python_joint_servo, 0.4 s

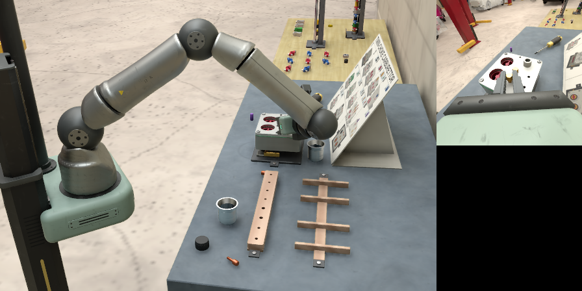R joints 20 50 -19 82 68 101 40, 585 -112 112, 11 92 -37, 99 -13 -2, 13. Torso joints 478. Base. Camera -150 -1234 746, 37 80 -47, 90 -44 -4
arm.servo_j([0.341, 0.879, -0.329, 1.426, 1.185, 1.770, 0.705])
arm.gripper.move(0.013)
torso.move(0.478)
base.move(0.000, 0.000, 0.000)

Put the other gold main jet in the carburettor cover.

arm.servo_j([0.344, 0.894, -0.325, 1.427, 1.186, 1.761, 0.691])
arm.gripper.move(0.023)
